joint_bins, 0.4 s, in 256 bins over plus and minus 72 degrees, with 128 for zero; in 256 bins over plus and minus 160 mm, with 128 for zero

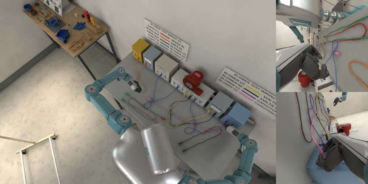R joints 60 44 -62 58 124 -52 -119, 607 -277 47, 54 17 -82, -7 99 16, 2, tips 18 34 106, 18 58 107, 7 45 63. L joints 59 94 -74 93 148 -67 -153, 381 432 139, 58 -28 -77, 43 90 0, 13, tips 17 -27 107, 17 -67 108, 7 -44 74. Torso joints 351. Base. Camera 25 -59 1358, 23 35 -91, 69 -72 -11

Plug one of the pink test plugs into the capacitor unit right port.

130 126 128 124 128 125 126 0 128 128 128 128 128 128 128 128 128 128 128 128 128 128 128 128 35 128 128 128 128 128 128 128 128 128 128 128 128 128
